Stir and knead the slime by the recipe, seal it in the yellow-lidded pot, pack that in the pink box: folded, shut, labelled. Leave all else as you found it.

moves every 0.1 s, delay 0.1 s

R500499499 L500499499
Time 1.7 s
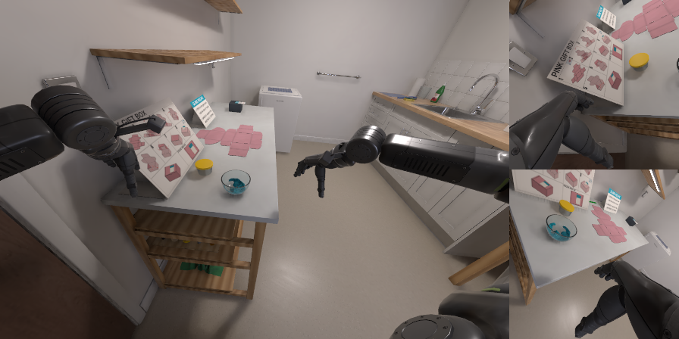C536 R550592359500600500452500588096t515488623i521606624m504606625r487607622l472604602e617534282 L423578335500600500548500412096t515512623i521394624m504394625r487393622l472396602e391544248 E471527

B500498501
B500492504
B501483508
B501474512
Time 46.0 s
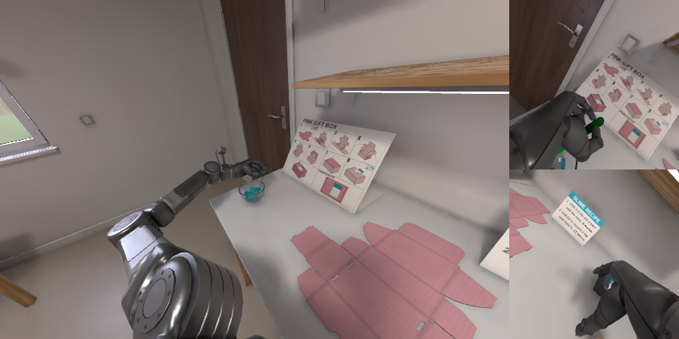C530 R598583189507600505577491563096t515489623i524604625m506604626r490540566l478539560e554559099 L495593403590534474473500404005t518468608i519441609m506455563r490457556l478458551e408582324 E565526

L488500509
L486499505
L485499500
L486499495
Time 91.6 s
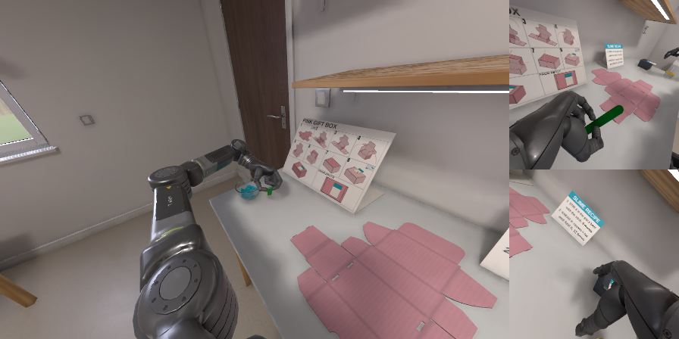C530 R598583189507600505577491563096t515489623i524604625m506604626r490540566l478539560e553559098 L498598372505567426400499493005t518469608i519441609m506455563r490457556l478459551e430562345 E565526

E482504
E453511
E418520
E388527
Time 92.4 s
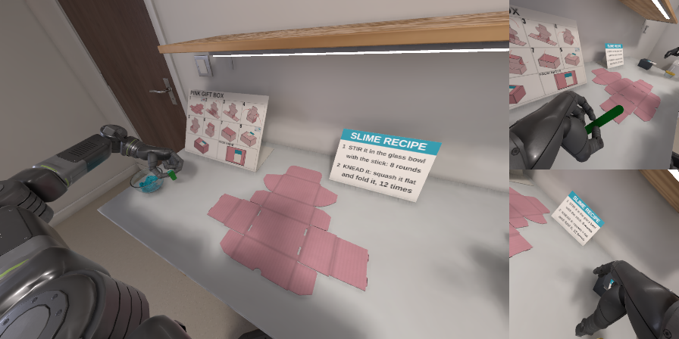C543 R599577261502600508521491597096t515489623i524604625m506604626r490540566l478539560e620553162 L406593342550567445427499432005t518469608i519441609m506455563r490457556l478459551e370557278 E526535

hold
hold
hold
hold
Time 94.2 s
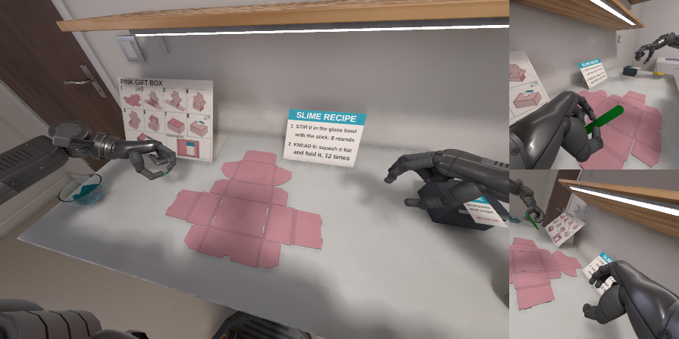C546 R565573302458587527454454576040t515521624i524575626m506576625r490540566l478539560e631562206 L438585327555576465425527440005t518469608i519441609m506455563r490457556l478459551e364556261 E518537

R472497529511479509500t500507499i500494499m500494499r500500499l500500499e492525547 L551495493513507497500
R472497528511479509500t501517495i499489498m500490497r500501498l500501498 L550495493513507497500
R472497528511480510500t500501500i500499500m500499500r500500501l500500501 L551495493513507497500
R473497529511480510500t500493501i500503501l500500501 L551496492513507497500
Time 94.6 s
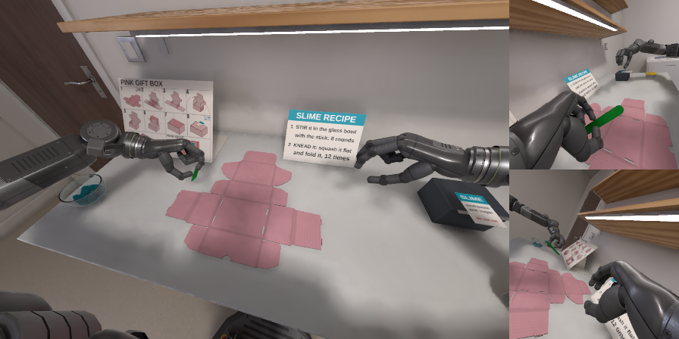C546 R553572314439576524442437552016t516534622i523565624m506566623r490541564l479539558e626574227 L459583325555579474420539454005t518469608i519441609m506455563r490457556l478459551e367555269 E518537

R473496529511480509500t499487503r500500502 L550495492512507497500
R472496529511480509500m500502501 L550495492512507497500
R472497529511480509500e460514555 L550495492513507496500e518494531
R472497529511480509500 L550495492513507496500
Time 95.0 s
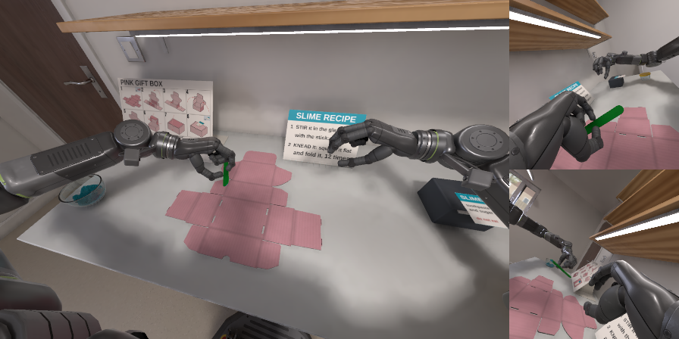C546 R540570326424563514441423524032t515524624i523570625m506570625r490540566l478539560e611584250 L480582322556581482418549470005t518469608i519441609m506455563r490457556l478459551e373554281 E518537

R473496527510481509500 L550495492513506497500
R482497516506488506500 L551496492513506497500
R494498505 L550495492513507497500e530495534
L551495491513507497500e535493534
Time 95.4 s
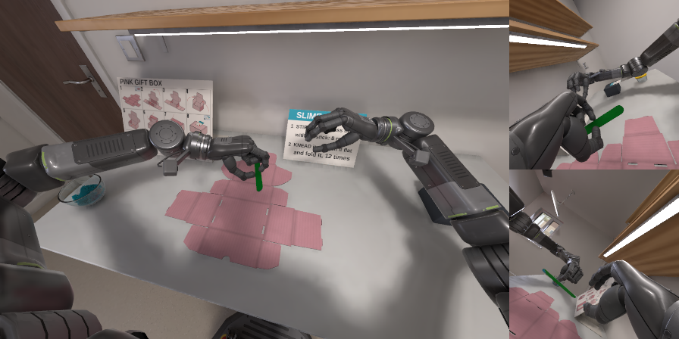C546 R531569334416554503446416503032t515523624i523570625m506570625r490541566l478539560e598584263 L499581320557581490418556486005t518469608i519441609m506455563r490457556l478459551e381552291 E518537

L548495491512506497500e535493530
L530497495508504498500
L511498498
hold
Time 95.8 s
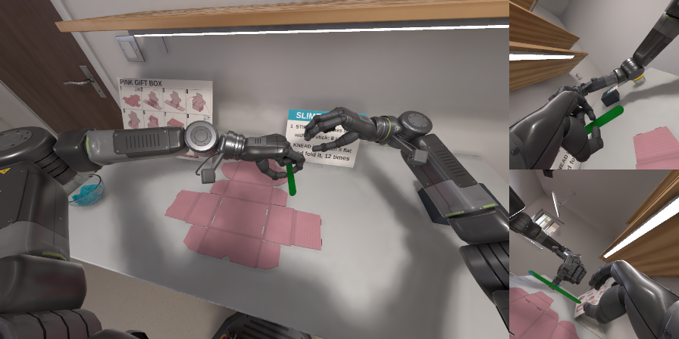C546 R531569335416554503446416502032t515523624i523570625m506570625r490541566l478539560e597584264 L517579318560580498420560503005t518469608i519441609m506455563r490457556l478459551e394549304 E518537

hold
Li503516491
hold
hold
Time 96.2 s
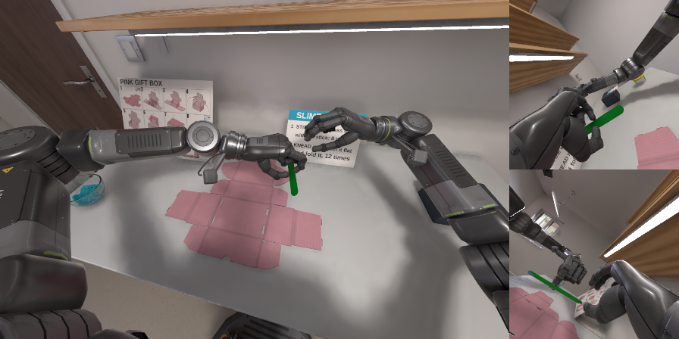C546 R531569335416554503446416503032t515523624i523570625m506570625r490541566l478539560e597584263 L517579318560580498420560503005t518468608i518441609m506455563r490457556l478459551e394549304 E518537

R501499498 L500499498
hold
hold
Li504517488
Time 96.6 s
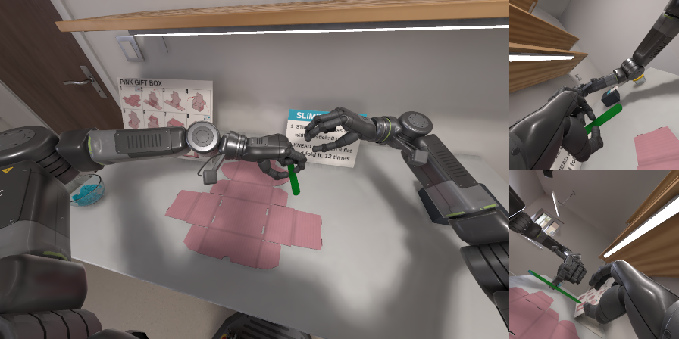C546 R531569335416554503446416503032t515523624i523570625m506570625r490541566l478539560e597584263 L517579317560580498420560503005t518468607i518440610m506455563r490457556l478459551e394549303 E518537

hold
R496501499
R490505498
R485509497
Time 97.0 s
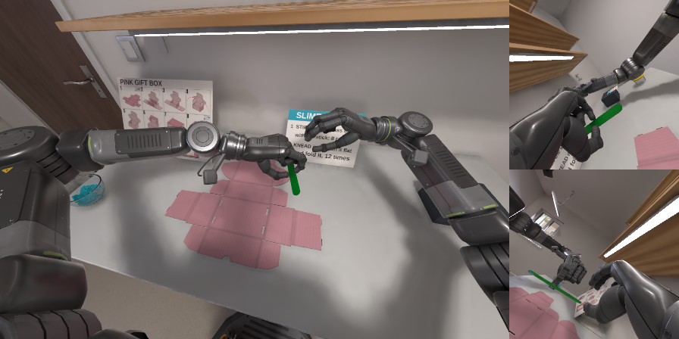C546 R530569335416554503446416503032t515523624i523570625m506570625r490541566l478539560e597585263 L517579318560580498420560503005t518468607i518440610m506455563r490457556l478459551e394549303 E518537

R483510498
R484509498
R485508498
R488507498
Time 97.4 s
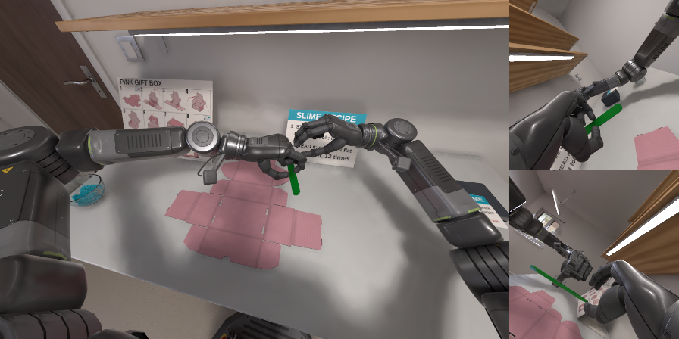C546 R523574334416554503446416503032t515523624i523570625m506570625r490541566l478539560e594588263 L517579318560580498420560503005t518468607i518440610m506455563r490457556l478459551e394549303 E518537

R489505499
R490505499
R490506499
R493505499
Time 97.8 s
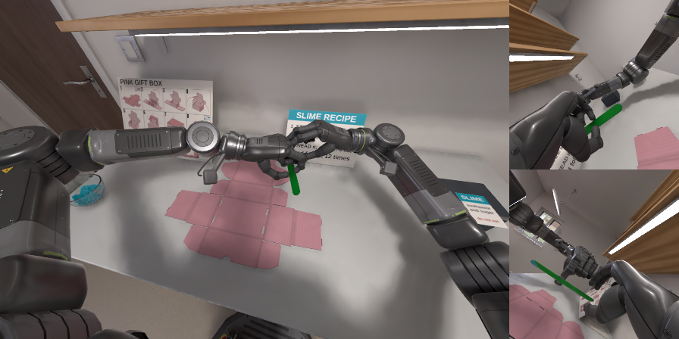C546 R519577334416554503446416503032t515523624i523570625m506570625r490541566l478539560e592590264 L517579318560580498420560503005t518468607i518440610m506455563r490457556l478459551e394549303 E518537

hold
hold
hold
Rt500505500i500495500m500495500
Lt501485491i504518487
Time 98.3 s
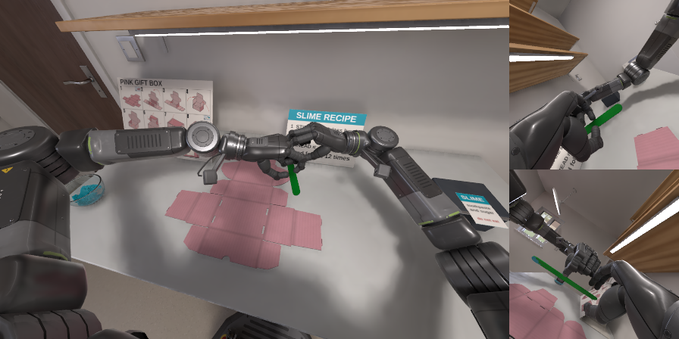C546 R517578334416554503446416503031t515524624i523570625m506569625r490541566l478539560e592590264 L517579317560580498420560503005t518468607i518440610m506455563r490457556l478459551e394549303 E518537

Rm500495500
Rt500504500i500495500m500495500
Rt500503500i500495500m500495500
Rt500504500m500495500
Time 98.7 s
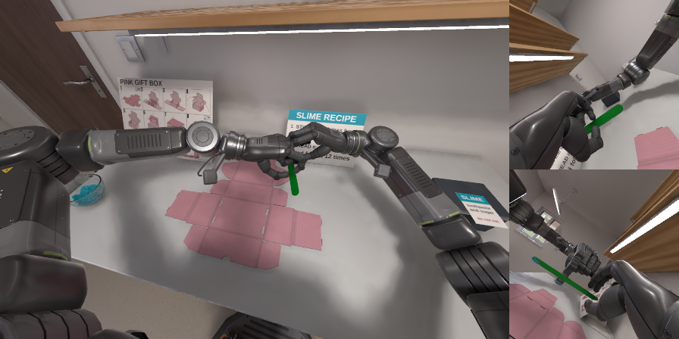C546 R517578334416554503446416503018t515529624i523563625m506562625r490541566l478539560e592590264 L517579318560580498420560503005t518468607i519441610m506455563r490457556l478459551e394549303 E518537

R500499499t500504500i500495500m500495500
Rt500504500i500495500m500495500
Rt500504500i500495500m500495500
Rt500504500i500495500m500495500
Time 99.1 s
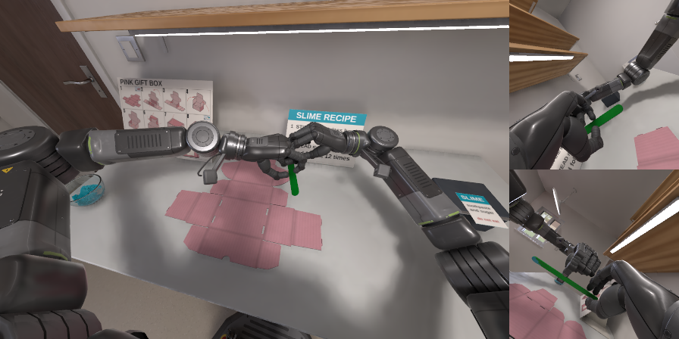C546 R517578334416554503446416503008t515534624i523557625m506556625r490541566l478539560e592590264 L517579318560580498420560503005t518468607i519441610m506455563r490457556l478459551e394549303 E518537

Rt500504500i500495500m500495500
Rt500504500i500495500m500495500
Rt500504500i500496500m500497500
Rt500501499i500499499m500499499
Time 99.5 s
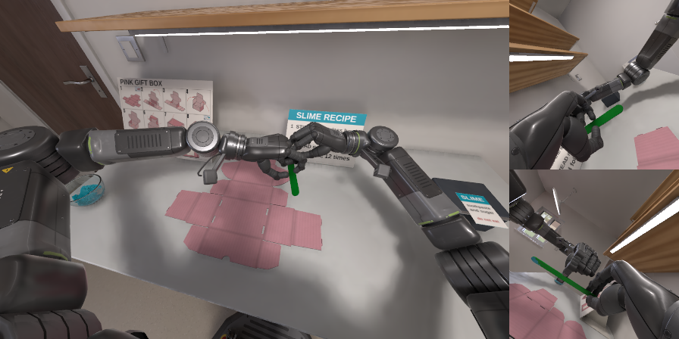C546 R517578334416554503446416503000t515537624i523552626m507552626r490541566l478539560e592590264 L517579318560580498420560503005t518468607i519441610m506455563r490457556l478459551e394549303 E518537

Rt501512495i499494497m499494496r500500498l501500499
Rt503523490i497490495m499489493r500500497l501500497
Rt504529486i496486494m498486492
Rr500500497
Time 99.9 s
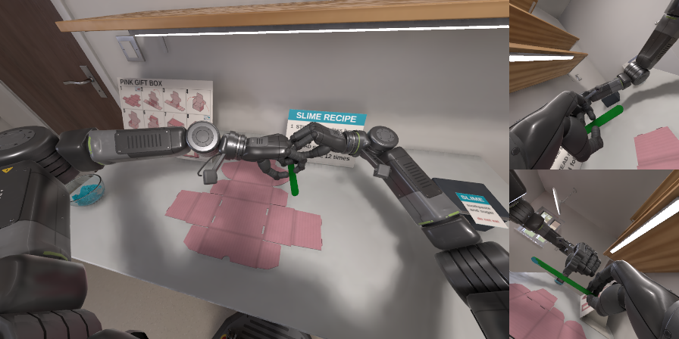C546 R517578334416554503446416503000t515539623i522551625m508551624r490540564l479539557e592590264 L517579317560580498420560503005t518468607i519441609m506455563r490457556l478459551e394549303 E518537

Rr500500497l501500497
hold
Ri500487494r500500497
Rr500500497l500500498
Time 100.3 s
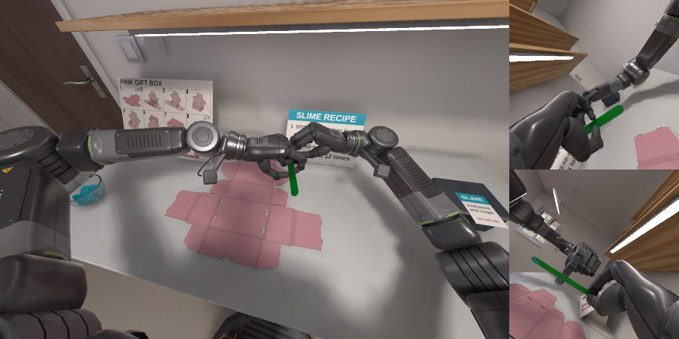C546 R517578334416554503446416503000t515540623i521550625m508550625r490540561l480539555e592590264 L517579317560580498420560503005t518468607i519441609m506455563r490457556l478459551e394549303 E518537

hold
hold
Rt502527487i497488494m496486492r499501498l500501499
hold
hold
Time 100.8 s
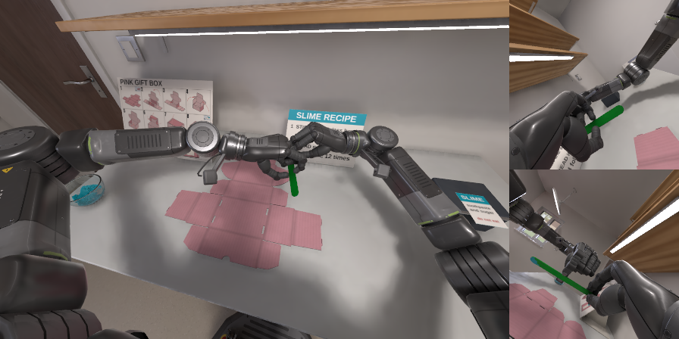C546 R517578334416554503446416503000t516539623i525550625m508550625r490541558l479540553e592590264 L517579317560580498420560503005t518468607i519441609m506455563r490457556l478459551e394549303 E518537

Rt503528487i495490495r500501499l500501499
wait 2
Ri495488495r500501499l500501499 Lt500492496i501509495
Lt500499500i500501500
Lt500501500i500499500
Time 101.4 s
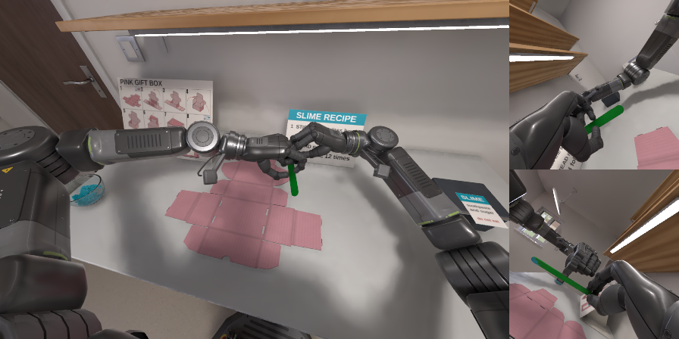C546 R517578334416554503446416503000t515540623i523551625m507551625r490542556l478542551e592590264 L517579318560580498420560503005t517468608i518441609m506455563r490457556l478459551e394549303 E518537

Rt504527487i498487494r500501500 Lt500502500i500498500
Lt500503500i500497500
Lt500503500i500496500
Lt500508500i499491499m500501504r500502503l500501501
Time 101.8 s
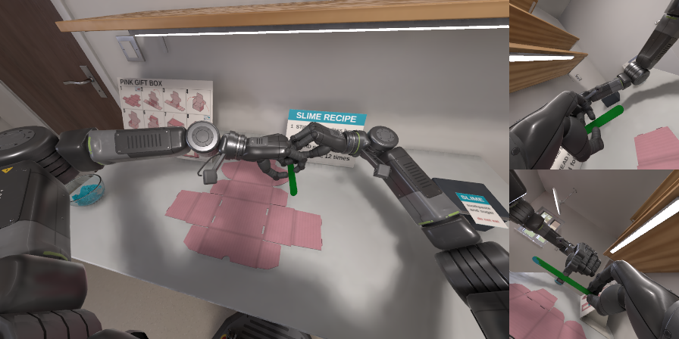C546 R517578334416554503446416503000t515540623i524550625m507551625r490543556l478542551e592590264 L517579318560580498420560503009t517471608i518439609m506455563r490457556l478459551e394549303 E518537

Lt499509500i498489499m500500506r500503504l501502505
Lt499506500m500500506r500502506l500501504
Lt499502499m500500506
Lm500501505l500500502
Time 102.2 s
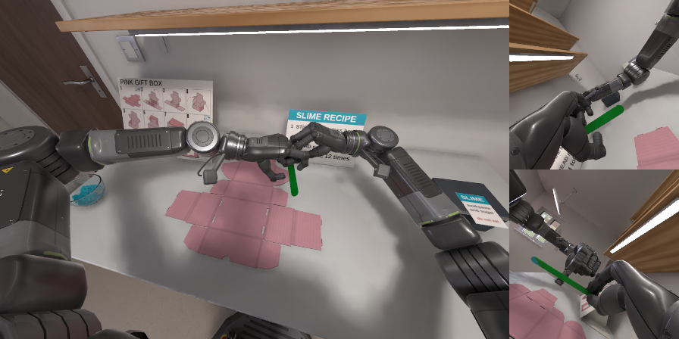C546 R517578334416554503446416503000t515540623i524550625m507551625r490543556l478542551e592590264 L517579318560580498420560503022t517479608i517428608m506456569r490460561l478460555e394549303 E518537

Lr500500502
Lm500500502r500500502
Lr500500502l501500502
Lr500500502
Lr500500502
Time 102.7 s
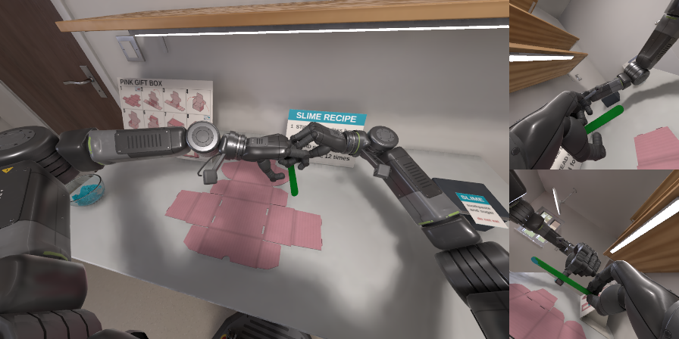C546 R517578334416554503446416503000t515540623i524550625m507551625r490543556l478542551e592590264 L517579318560580498420560503022t516479607i516427608m506456574r490460565l479460558e394549303 E518537

L496493499l500500501
L488482499
L482475500l500501501
L479474500
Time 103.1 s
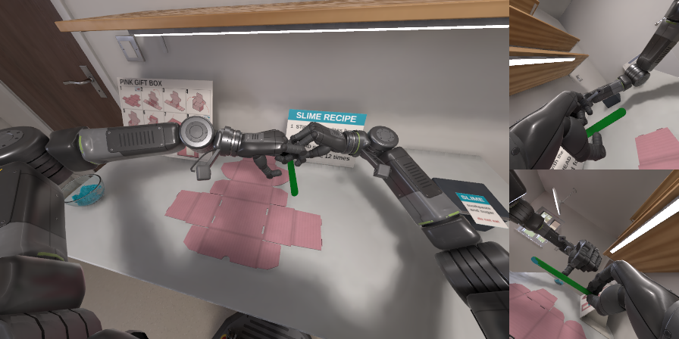C546 R517578334416554503446416503000t515540623i524550625m507551625r490543556l478542551e592590264 L513573318560580498420560503022t516479607i516427608m506456574r490460566l478461559e390548300 E518537

L475478500499498501500
L469483501498494503500
L461491502497490505500e472492469
L452499504496485508500
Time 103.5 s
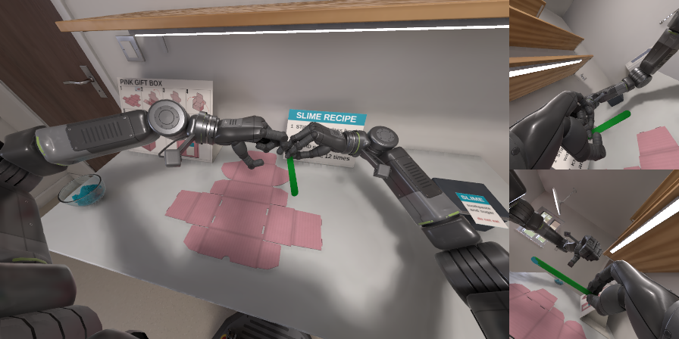C546 R517578334416554503446416503000t515540623i524550625m507551625r490543556l478542551e592590264 L499567319557582501418557495022t516479607i516427608m506456574r490460566l478461559e381546290 E518537

L447505504496483509500
L445508505495482510500
L446509505495482510500
L446508506495481510500
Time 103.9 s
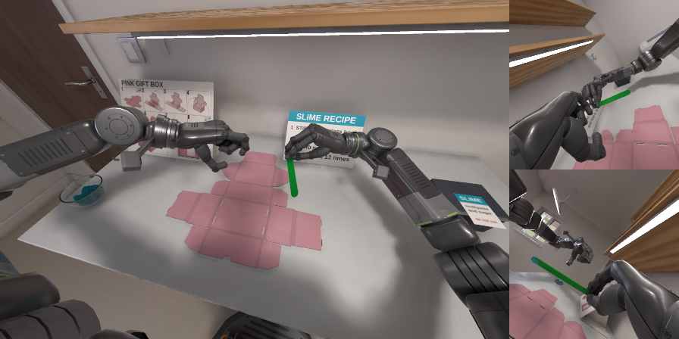C546 R518578335416554503446416503000t515540623i524550625m507551625r490543556l478542551e592591264 L480570322547588507416547473022t516479607i516427608m506456574r490460566l478461559e371549277 E518537

L446508505495481511500e486523464
L445508506495481511500e491524468
L445508506495482511500
L446507506495482510500
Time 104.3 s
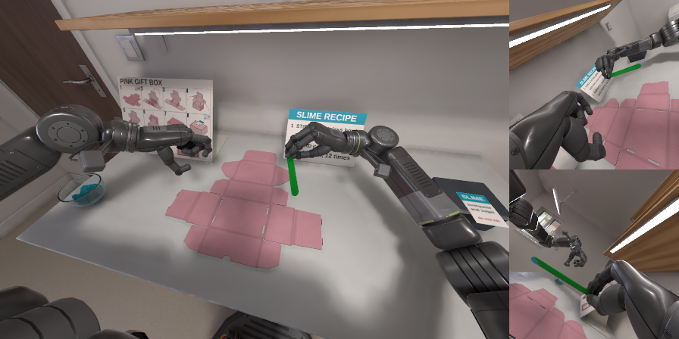C546 R517577334416554503446416503000t515540623i524550625m507551625r490543556l478542551e592590264 L453574324530595511423531445022t516479607i516427608m506456574r490460566l478461559e364560258 E518537

L446508506495482510500
L446508506495482511500e497513480
L445509506495482511500e499511484
L445508507495482511500e499508486
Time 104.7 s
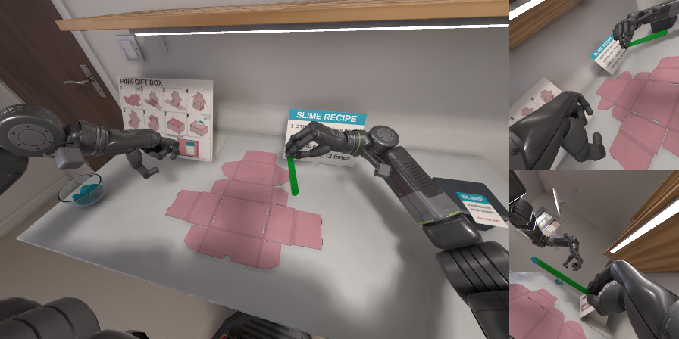C546 R518577334416554503446416503000t515540623i524550625m507551625r490543556l478542551e592590264 L429579327513599510437516424022t516479607i516427608m506456574r490460566l478461559e363565249 E518537

L457506505496486508500
L478502502498493505500
L495500500
hold
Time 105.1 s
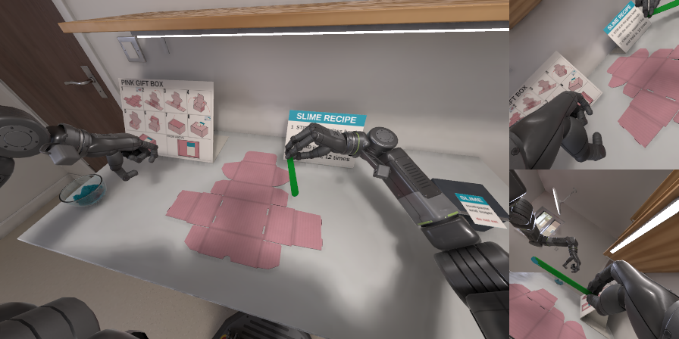C546 R518578335416554503446416503000t515540623i524550625m507551625r490543556l478542551e592591265 L418581329505600507447509416022t516479607i516427608m506456574r490460566l478461559e363567246 E518537

hold
hold
hold
B500505503
B500513507
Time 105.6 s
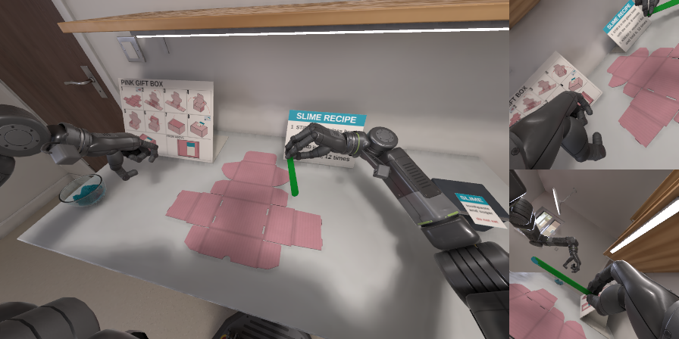C546 R518578335416554503446416503000t515540623i524550625m507551625r490543556l478542551e591591265 L418581329505600507446509416022t516479607i516427608m506456574r490460566l478461559e362567247 E518537

B501523513
B501532518
B501541523
B501548526
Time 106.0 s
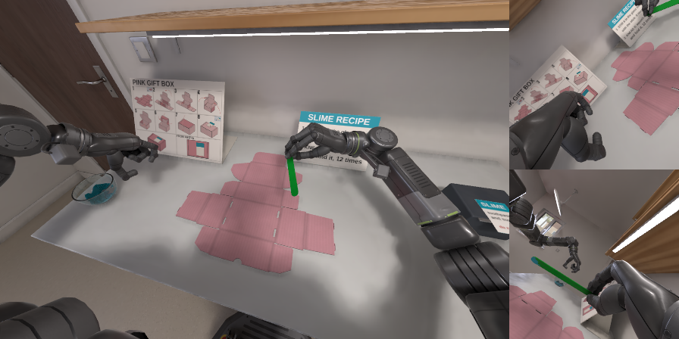C546 R517578335416554503446416503000t515540623i524550625m507551625r490543556l478542551e588591266 L417581329504600507446508416022t516479607i516427608m506456574r490460566l478461559e359567246 E518537

B501554530
B501559532
B501562534
B501563535
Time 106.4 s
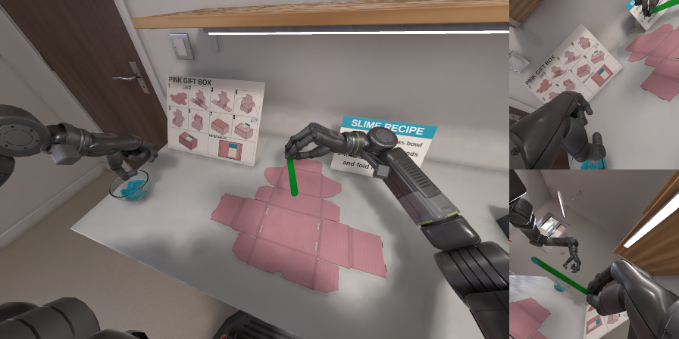C546 R517578335416554503446416503000t515540623i524550625m507551625r490543556l478542551e588591267 L417581329505600507446509416022t516479607i516427608m506456574r490460566l478461559e359567246 E518537

Rt505527487i496488494m497485491 B501563535
B501561534
B501559533
B501555530
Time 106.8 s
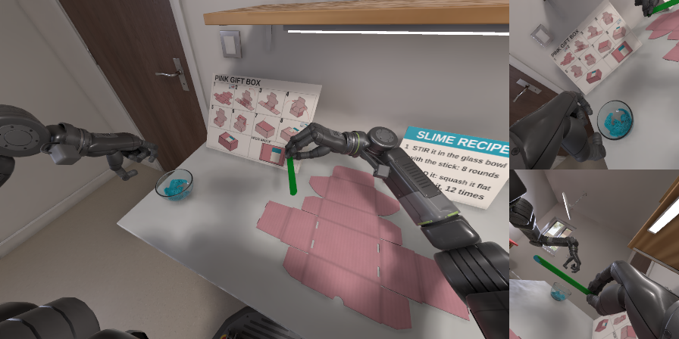C546 R518578335416554503446416503000t516540623i522551625m507550625r490543556l478542551e589591266 L418581329505600507446509416022t516479607i516427608m506456574r490460566l478461559e360567246 E518537

B501549527
B501541523
B500532518
B500524513
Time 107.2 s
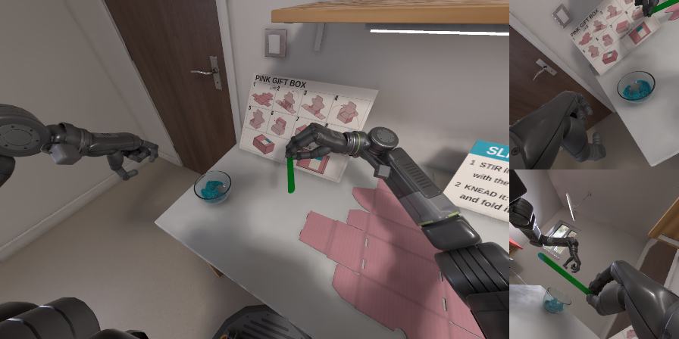C546 R518578334416554503446416503000t516540623i522551625m507550625r490543556l478542551e592591265 L418581329505600507446509416022t516479607i516427608m506456574r490460566l478461559e362567246 E518537

B500514508
hold
hold
hold
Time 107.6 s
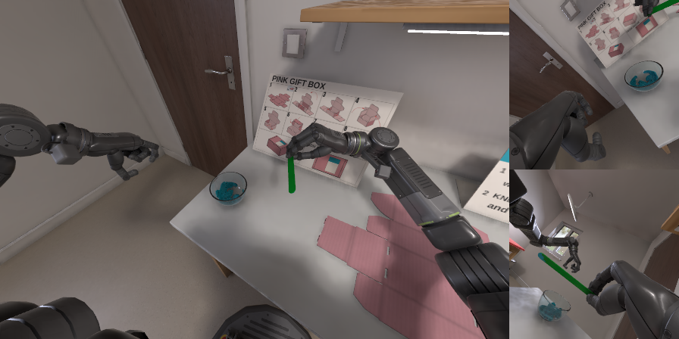C546 R518578334416554503446416503000t516540623i522551625m507550625r490543556l478542551e593591264 L418581329505600507446509416022t516479607i516427608m506456574r490460566l478461559e363567247 E518537

Rt503527487m497486491
hold
hold
hold
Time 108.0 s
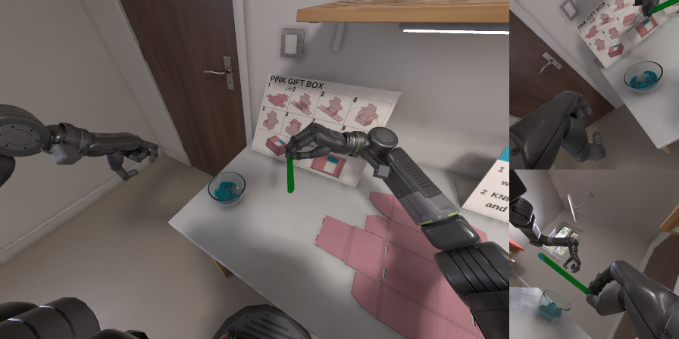C546 R518578335416554503446416503000t516540623i522551625m507550625r490543556l478542551e592591265 L418581329505600507446509416022t516479607i516427608m506456574r490460566l478461559e362567247 E518537

hold
E502500
E513503
E524505
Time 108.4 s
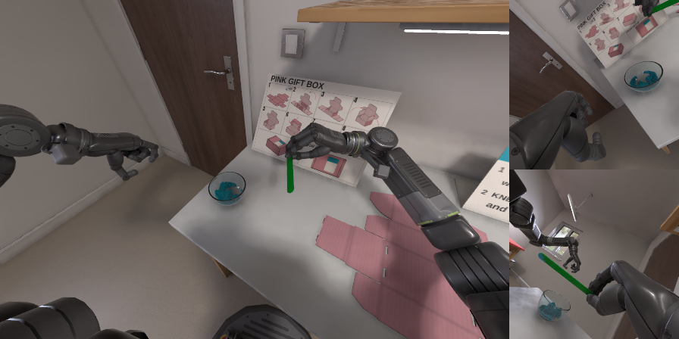C546 R518578335416554504446416503000t516540623i522551625m507550625r490543556l478542551e592591264 L418581329505600507446509416022t516479607i516427608m506456574r490460566l478461559e363567247 E518537

E526506
hold
hold
hold
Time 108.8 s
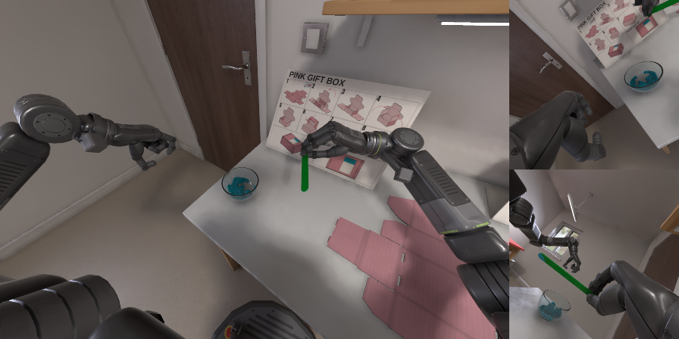C547 R528578333417554511446416508000t516540623i522551625m507550625r490543556l478542551e595590256 L427581336505600507439509421022t516479607i516427608m506456574r490460566l478461559e365566259 E523538

hold
hold
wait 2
R488496502505506491500t502527487
R475492506510511482500
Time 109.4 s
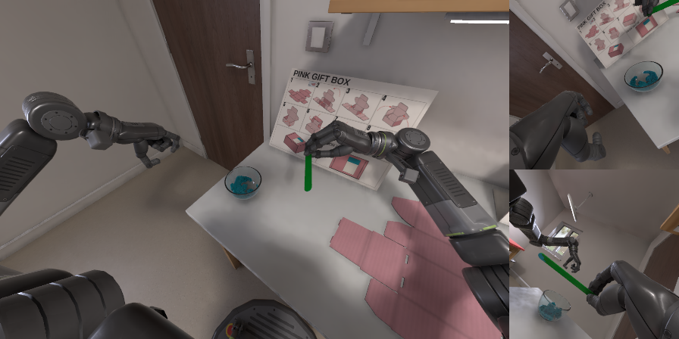C547 R527578333420558515443418508000t515540623i522551625m507550625r490543556l478542551e596589255 L429581337505600507438509422022t516479607i516427608m506456574r490460566l478461559e365566260 E524538

R469489507513514477500
R469491508513515477500
R469492508513515478500e509462509
R468492508513515477500
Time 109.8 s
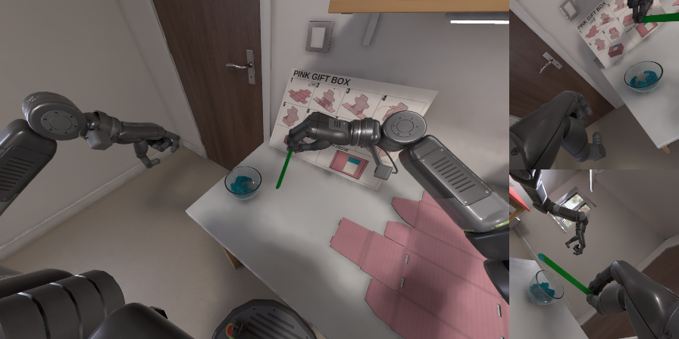C547 R516575337443573538423436508000t515540623i522551625m507550625r490543556l478542551e599582256 L429581337505600507438509422022t516479607i516427608m506456574r490460566l478461559e366566260 E524538

R469492508513515477500
R468492508514514478500
R468493508514514477500
R468494508513514477500
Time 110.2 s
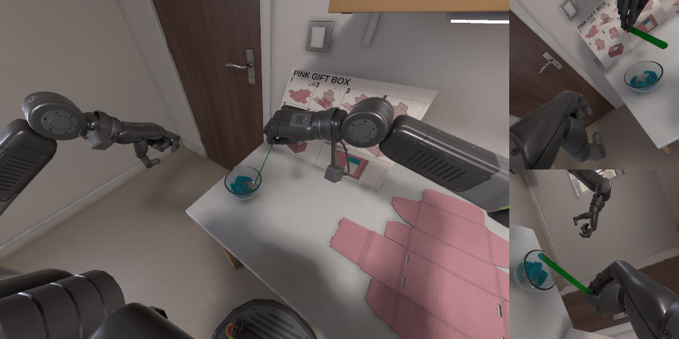C547 R503573343483577562408466517000t515540623i522551625m507550625r490543556l478542551e596554265 L429581337505600507438509422022t516479607i516427608m506456574r490460566l478461559e366566260 E524538

R468494509513515478500
R467493510514515478500
R468493510514515478500
R470494509513514479500
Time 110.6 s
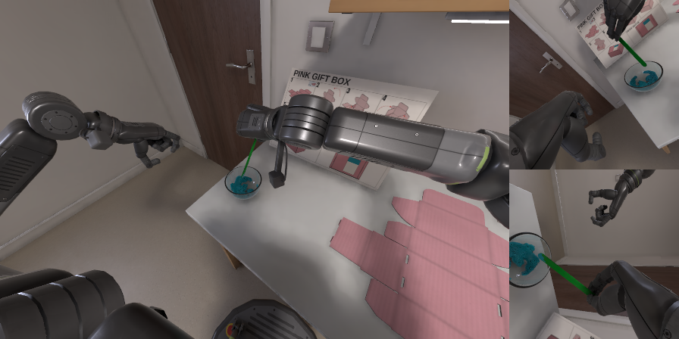C547 R491571348520564575406491533000t515540623i522551625m507550625r490543556l478542551e577544275 L429581337505600507438509422022t516479607i516427608m506456574r490460566l478461559e366566260 E524538

R481496505509509486500
R493497501504504494500
hold
hold
